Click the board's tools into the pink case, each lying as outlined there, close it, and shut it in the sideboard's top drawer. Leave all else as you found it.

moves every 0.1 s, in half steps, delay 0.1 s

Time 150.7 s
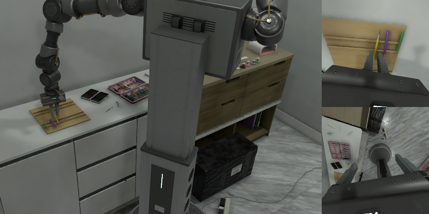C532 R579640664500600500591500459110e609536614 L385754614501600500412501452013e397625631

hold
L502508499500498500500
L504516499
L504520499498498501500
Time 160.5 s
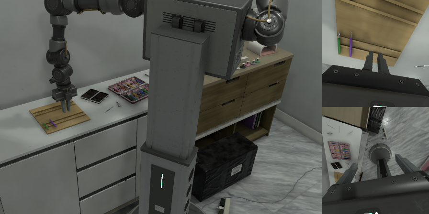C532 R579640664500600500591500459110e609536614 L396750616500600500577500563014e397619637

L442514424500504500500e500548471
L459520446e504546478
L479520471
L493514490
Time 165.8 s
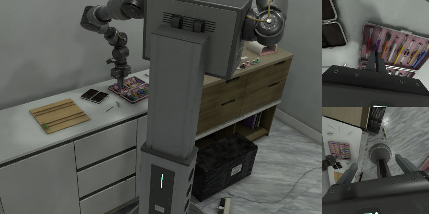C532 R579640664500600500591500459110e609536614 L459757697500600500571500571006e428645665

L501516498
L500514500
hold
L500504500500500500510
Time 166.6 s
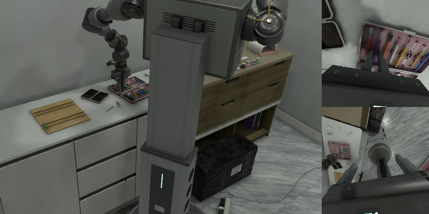C532 R579640664500600500591500459110e609536614 L459760697500600500571500571012e429647665

L500488500
L499478502
L490482509
L484494515
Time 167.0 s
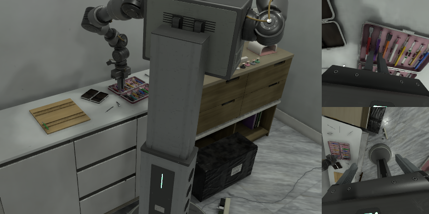C532 R579640664500600500591500459110e609536614 L459758697500600500571500571012e428645665

L487500512
hold
hold
L500500500501500502488
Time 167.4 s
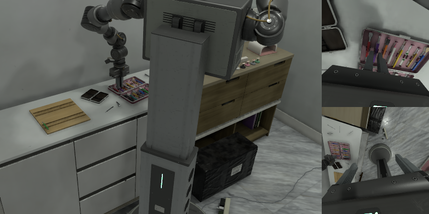C532 R579640664500600500591500459110e609536614 L456758700500600500571500571012e428645665

hold
hold
hold
hold
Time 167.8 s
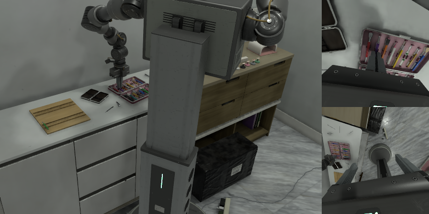C532 R580640663500600500591500459110e609536614 L456758700500600500571500571000e428645665

L500506500
L500512500
L500518500
L500520500
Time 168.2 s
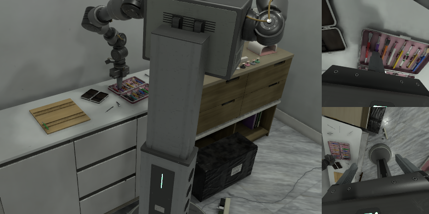C532 R579640664500600500591500459110e609536614 L456759700500600500571500571000e429646665

L500518500
hold
hold
hold
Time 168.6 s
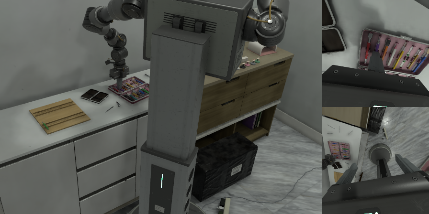C532 R580640663500600500591500459110e609536614 L456759700500600501571500571000e430646665

hold
L500506500
L499494496
L485474479
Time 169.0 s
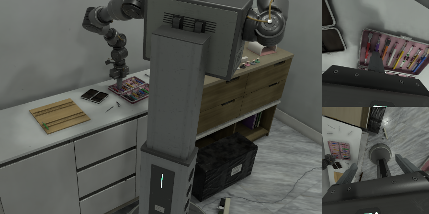C532 R580640663500600500591500459110e609536614 L456759700500600500571500571000e430646665

L469456459500502500513
L451454433
L442464417499504498500
L434476411
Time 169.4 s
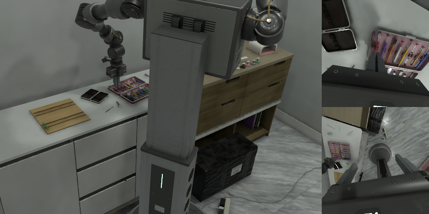C532 R580640664500600500591500459110e609536614 L451753693499600500571500570011e420640661

L431486410500504500500
L431494410500504500500
L431498410
L431498408499504498500
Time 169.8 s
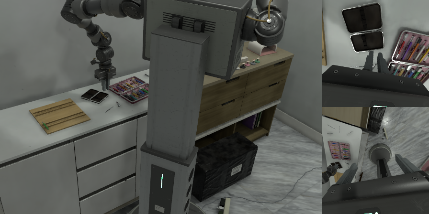C532 R579640664500600500591500459110e609536614 L438749675500600500573500568013e408630652

L430498406500504500500
L431500410500504500500
L431500410500504500500
L431500410
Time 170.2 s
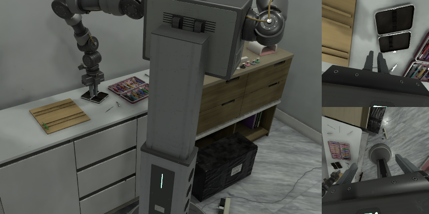C532 R579640663500600500591500459110e609536614 L424749656500600500575500566013e402622645

L431500408500504500500
L431500408500504500500
L431500410500504500500
L431498408500504500500
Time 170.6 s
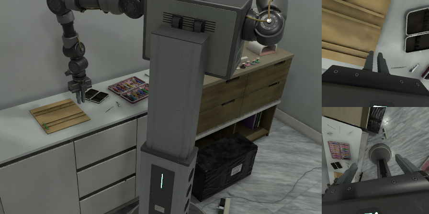C532 R579640664500600500591500459110e609536614 L410749638500600500577500564013e399618640

L433500408500504500500
L433500408500504500500
L431502410500504500500
L431504410e499538477
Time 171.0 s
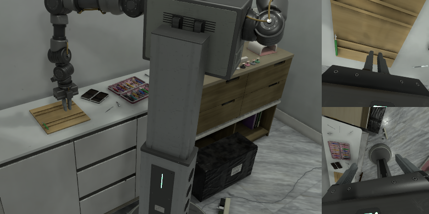C532 R579640664500600500591500459110e609536614 L397749620500600500578500562013e397619637

L433508409500504500500
L440512420
L446514424500504500500
L464518450
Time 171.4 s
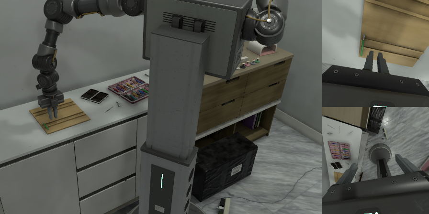C532 R579640664500600500591500459110e609536614 L383751602500600500580500560013e397627631

L481520472
L493514492
hold
hold
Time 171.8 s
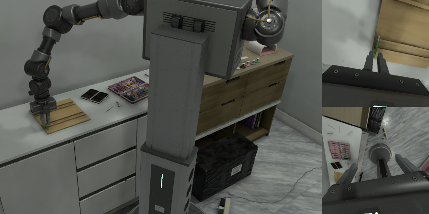C532 R579640663500600500591500459110e609536614 L378754595501600500580500559013e398634625

hold
hold
L499508498
L499516498
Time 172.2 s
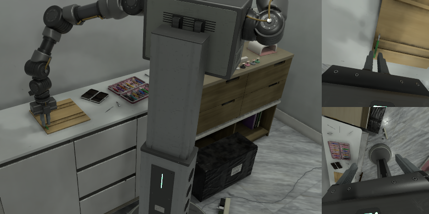C532 R579640664500600500591500459110e609536614 L378754595500600500580500559013e398634625

L500520500
L500516500
L502510499
L502504499
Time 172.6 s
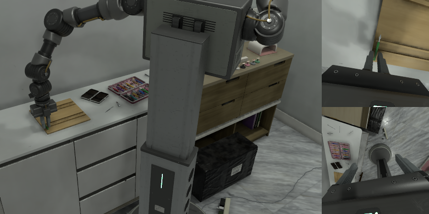C532 R579640664500600500591500459110e609536614 L378758595500600500580500559013e398637624

hold
L500500500500500500487
hold
hold
hold
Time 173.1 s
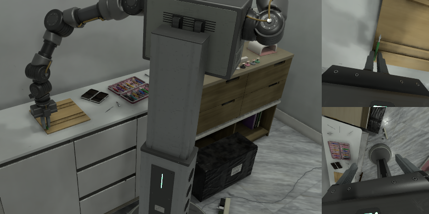C532 R579640664500600500591500459110e609536614 L378758595500600500580500559006e399637624

L500498500
L500486500
L506474505
L523466529
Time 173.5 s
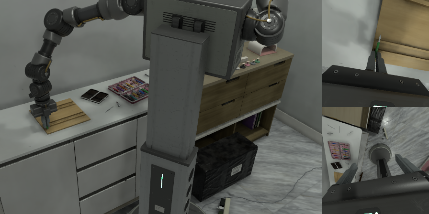C532 R579640664500600500591500459110e609536614 L378757595500600500580500559005e398637624

L548468555500498500500
L565472579
L575480588500496500500
L578488593
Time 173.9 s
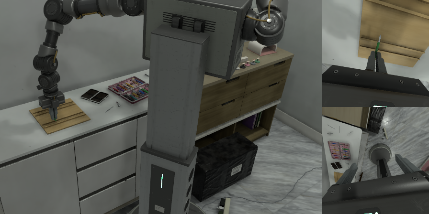C532 R579640663500600500591500459110e609536614 L388751607500600500580500560005e397627632

L578494593499496498500
L576498592
L578498593500496500500
L578500593500496500500
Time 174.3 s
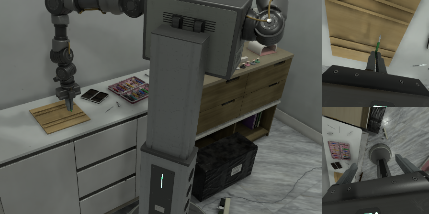C532 R579640663500600500591500459110e609536614 L403750626500600500578500562005e398619638

L578500593500496500500
L579500595
L578500593498496501500
L578500593
